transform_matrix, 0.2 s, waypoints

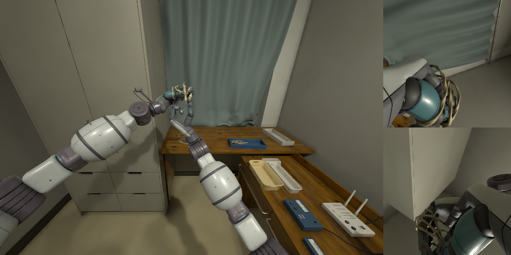R 801 43 644, 27 -13 95, 21 97 8, 21, tips 21 30 153, 22 87 154, 8 54 93. L 816 9 696, -10 -95 31, -99 11 0, 0, tips 22 -46 154, 29 -65 155, 6 -57 153. Base. Head 0 23. Camera 178 0 771, 92 0 -39, 0 -100 0
right matrix: 0.940 0.214 0.267 0.801 -0.184 0.974 -0.134 0.043 -0.288 0.077 0.954 0.644; gripper: 0.021; thumb: 0.021 0.030 0.153; index: 0.022 0.087 0.154; middle: 0.008 0.054 0.093
left matrix: 0.029 -0.994 -0.101 0.816 0.309 0.105 -0.945 0.009 0.951 -0.004 0.311 0.696; gripper: 0.000; thumb: 0.022 -0.046 0.154; index: 0.029 -0.065 0.155; middle: 0.006 -0.057 0.153
base: 0.000 0.000 0.000
head: -0.001 0.399

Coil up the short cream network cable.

right matrix: 0.960 0.155 0.235 0.809 -0.156 0.988 -0.012 0.045 -0.234 -0.026 0.972 0.647; gripper: 0.022; thumb: 0.021 0.028 0.153; index: 0.022 0.086 0.154; middle: 0.008 0.055 0.093
left matrix: 0.030 -0.995 -0.092 0.816 0.310 0.096 -0.946 0.010 0.950 0.000 0.312 0.695; thumb: 0.025 -0.079 0.140; index: 0.029 -0.041 0.145; middle: 0.007 -0.051 0.149
